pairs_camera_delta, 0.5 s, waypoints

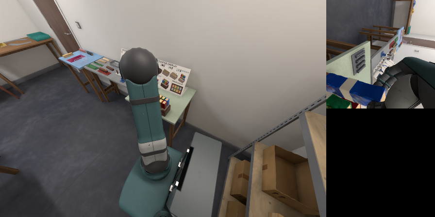R -112 -75 864, 43 -10 90, -87 -34 37, 25, tips 15 26 124, 24 66 125, 6 67 125. Base. Head -64 50. Camera 855, 0 -64 -77

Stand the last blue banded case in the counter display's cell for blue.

position x=+0 y=-38 z=+32 rotation rx=-4.0 ry=+0.0 rz=+5.0 grip=-15 thumb thumb_x=+1 thumb_y=+15 thumb_z=-4 index index_x=-1 index_y=-8 index_z=-2 middle middle_x=-1 middle_y=-8 middle_z=-3 | head pan=+0.4 tilt=+0.0
